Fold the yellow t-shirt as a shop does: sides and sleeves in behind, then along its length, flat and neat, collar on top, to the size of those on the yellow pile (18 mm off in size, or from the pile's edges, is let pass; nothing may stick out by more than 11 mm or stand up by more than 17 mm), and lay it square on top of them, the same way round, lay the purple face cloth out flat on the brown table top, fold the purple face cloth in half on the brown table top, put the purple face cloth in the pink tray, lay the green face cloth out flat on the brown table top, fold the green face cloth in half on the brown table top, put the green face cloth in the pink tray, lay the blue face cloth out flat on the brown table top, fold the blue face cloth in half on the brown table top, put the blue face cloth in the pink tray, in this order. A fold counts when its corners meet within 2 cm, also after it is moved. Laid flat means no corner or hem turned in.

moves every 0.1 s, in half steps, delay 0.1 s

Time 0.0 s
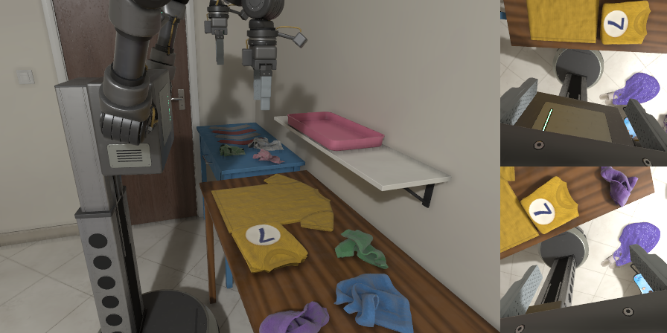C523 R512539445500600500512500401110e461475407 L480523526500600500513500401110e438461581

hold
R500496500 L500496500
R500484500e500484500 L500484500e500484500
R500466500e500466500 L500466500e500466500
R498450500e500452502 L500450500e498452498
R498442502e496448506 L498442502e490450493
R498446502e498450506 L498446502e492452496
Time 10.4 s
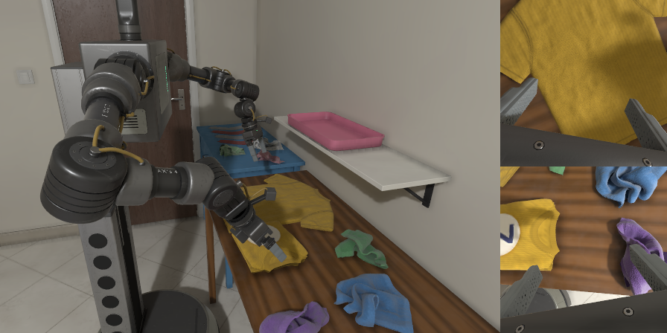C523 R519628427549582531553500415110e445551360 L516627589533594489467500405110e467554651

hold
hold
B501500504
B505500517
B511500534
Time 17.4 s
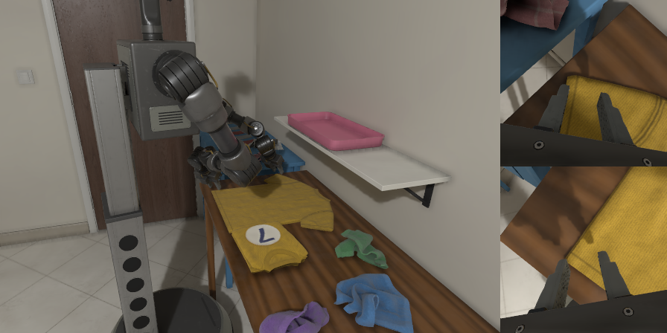C523 R464666591523585548590500457036e499606505 L541667640537582544576500435036e460582636

hold
R501504503 L501504503
R503514508 L506514507
R505522513 L511522511
R507526514 L512524512
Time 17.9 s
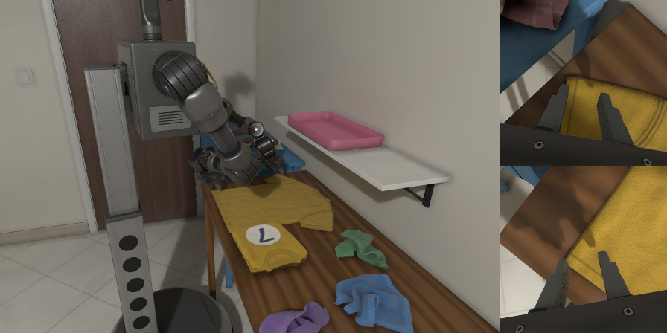C523 R465668592523585548590500457036e499606505 L542668641537582544576500435036e461582635

R508522512 L511522511
R505516509 L506516507
R501508507 L502508505
R500506504 L503504503
R501504503
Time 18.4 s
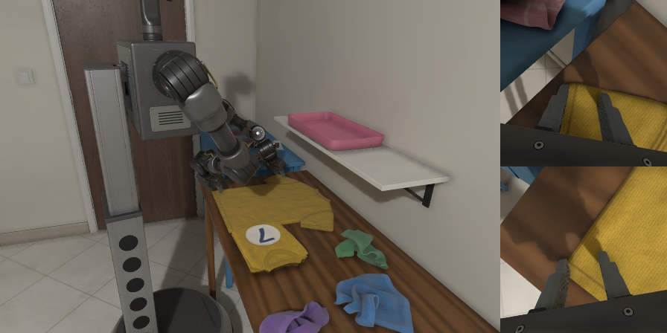C523 R466672595523585548590500457036e498606508 L544672643537582544576500435036e463583632

R502504501 L502504501
R502504501 L501504503
R501506503 L501506503
hold
L501504503
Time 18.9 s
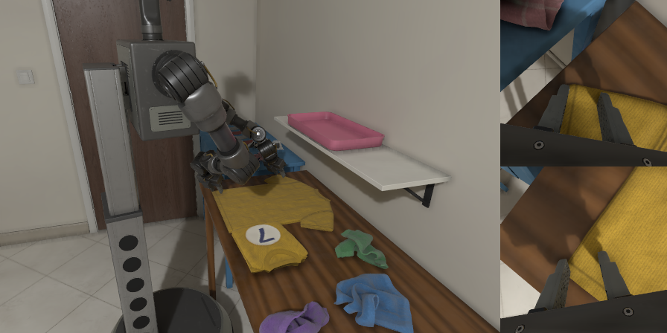C523 R466673595523585548590500457036e497605508 L544673644537582544576500435036e464583631

hold
L501506503
L501506503
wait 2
R502506501499500502497 L502506501500500500497
R504506500 L504506500500500500508
R508506497 L505506498
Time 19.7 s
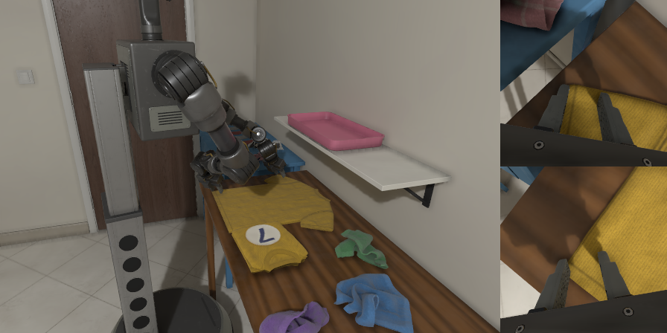C523 R466673595523585548590500457035e497606508 L545673644537582544576500435036e464583630

R510506496498500499497 L506506496497500501497
R512506497 L509506495
R510506496500500500497 L509506495
R510506496 L507506494500502500497
R510506496500500500497 L507506494
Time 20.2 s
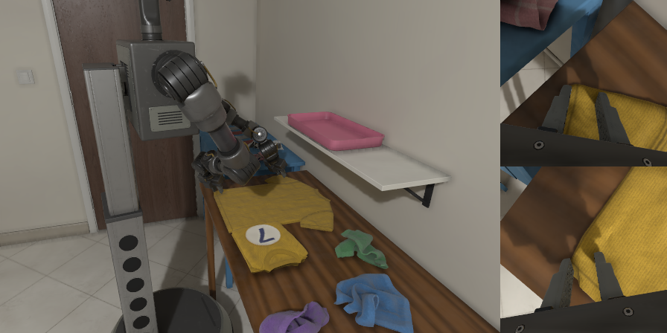C523 R468673595523585548590500457027e498606507 L546673643537582544576500436031e465583629

R510508498498500499500 L506506496500500500497
R507508499498500499497
R505506498 L503508499498500499497
R503506499498500499497
R503508499 L500506500499500502497
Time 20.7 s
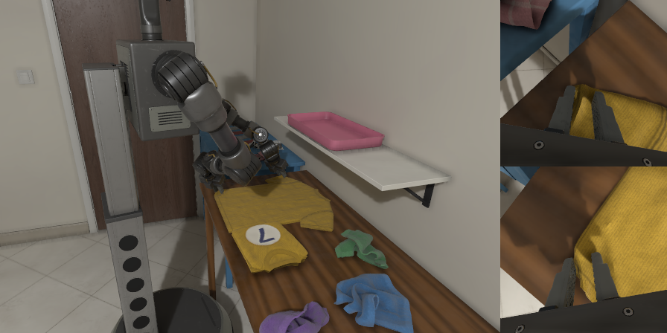C523 R469673594523584549590500457021e499605507 L547673642537581544576500435023e466583627

R503508499499500502497 L500506500499500502500
R503508499499500502500 L500508500499500502497
R503508499498500499497
R503506499498500499500 L500508500498500499497
R503508499498500499497
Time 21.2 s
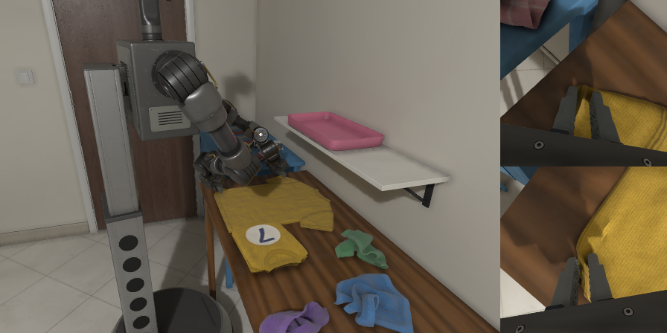C523 R469673594523584549590500457013e499606507 L547673642537582544576501435017e466583627

L499508502500500500497
R503508499500500500497
L499508502499500502497
R502508501497500501497
L500508500497502501497
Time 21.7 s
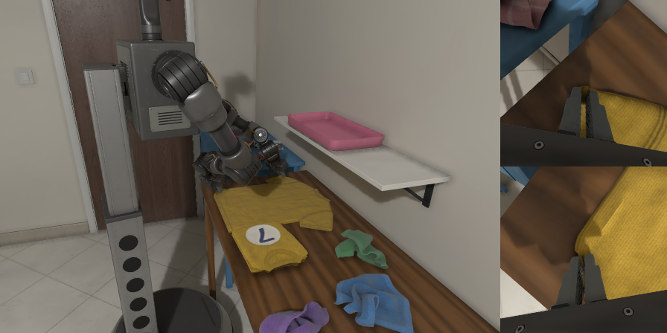C523 R469673594523584549590500457005e500605507 L547673642537581545576500435008e466583627

hold
hold
R501508498500500500500
R501508498500500500508
L500508500500500500508
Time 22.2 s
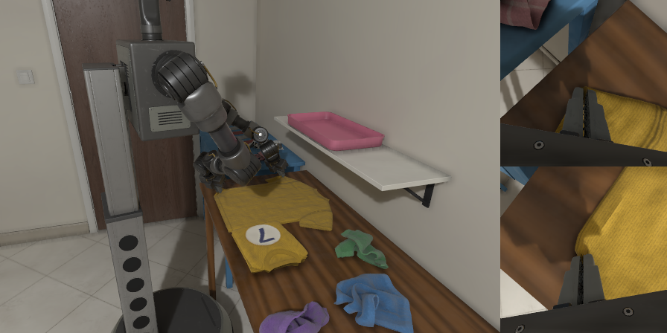C523 R469673594523585548590500457003e499606507 L547673642538582544576500435004e466583627

R502506501497500501504 L500506500500500500504
R503504499499502502500 L500502500
R501502498 L500496500500504500500
R501498498499504502500 L501488498500506500500
R502494496498506504500 L501478494502508501500
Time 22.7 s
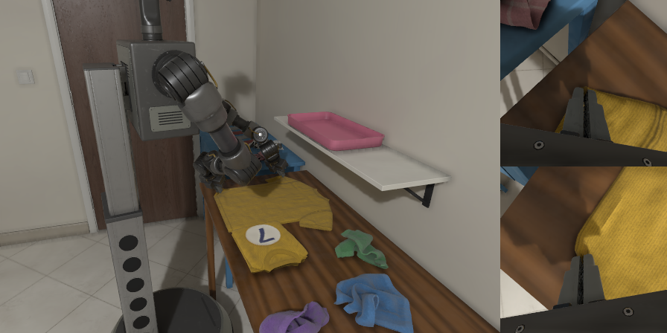C523 R469673594522585548590501457003e499606506 L547673642538581544575500434004e466583628

R502488496500508504500 L502472490503510499500
R502486494501508507500 L504470484503512499500
R501486492501510507500 L506470481503514499500
R503486488501510507500 L509468473505514498500
R503484488503512508500 L511470470505516498500
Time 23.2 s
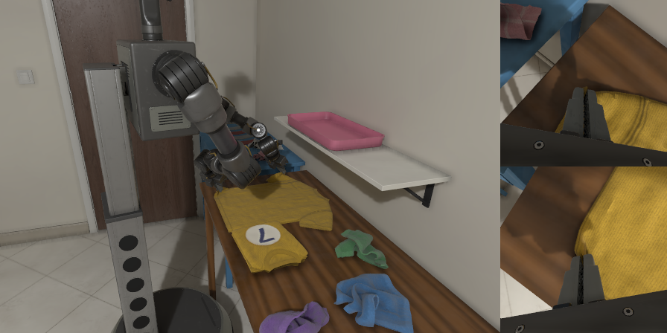C523 R470671593521586547587505451003e499607503 L548666639542581541569501428003e464581634

R504486484502512510500 L513472464505516498500
R504488484502514510500 L513474460505518498500e508484506
R504488484501514509500 L514476456505518498500
R507490483501514509500 L513478458503518497500
R505490483502512510500 L514480456503518499500
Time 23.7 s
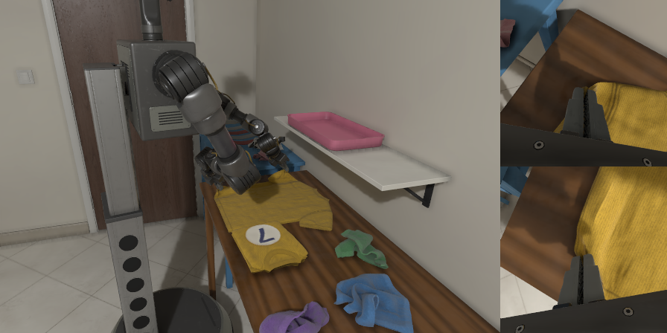C523 R471667589520586546581512442003e498610498 L551659630550578539558503419003e464577636

R505492483503512508500 L514484456505518498500
R505492483501512507500 L516486452505520498500
R505494483501514509500 L515488454505518498500
R506496481502514510500 L515488454505518498500e517488490
R506496481502514510500 L515490454503518497500e518488488
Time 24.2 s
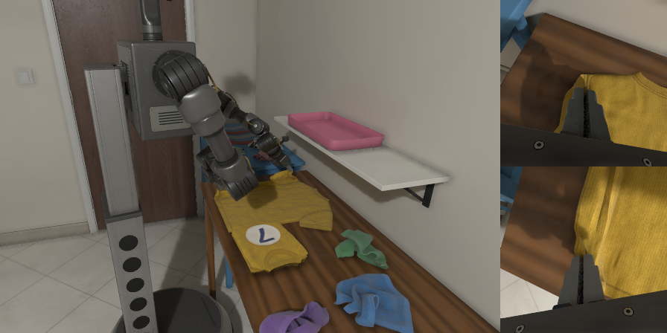C523 R472665585518587545573519434003e496613491 L555655619557575533545506411003e467576635

R504496486501510507500 L512494462503514499500
R503498493
R501500498 L502498494
L499500502500502500500
hold
